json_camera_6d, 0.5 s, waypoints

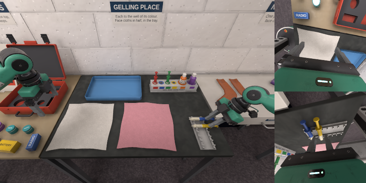R 353 145 603, -50 63 60, 1 69 -72, 30. L -393 50 551, 0 72 70, -1 -70 72, 110. Base. Head 0 44. Camera 1386, 0 -72 -70
{"right": {"position": [0.353, 0.145, 0.603], "rotation": [0.867, 0.354, 0.351, 0.008, 0.693, -0.721], "gripper": 0.030}, "left": {"position": [-0.393, 0.050, 0.551], "rotation": [-1.000, 0.011, -0.004, -0.011, -0.697, 0.717], "gripper": 0.110}, "base": [0.000, 0.000, 0.000], "head": [0.001, 0.770]}

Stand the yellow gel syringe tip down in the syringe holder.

{"right": {"position": [0.333, 0.170, 0.626], "rotation": [0.868, 0.352, 0.351, 0.010, 0.694, -0.720], "gripper": 0.030}, "left": {"position": [-0.393, 0.050, 0.551], "rotation": [-1.000, 0.012, -0.004, -0.011, -0.697, 0.717], "gripper": 0.110}, "base": [0.000, 0.000, 0.000], "head": [0.002, 0.769]}
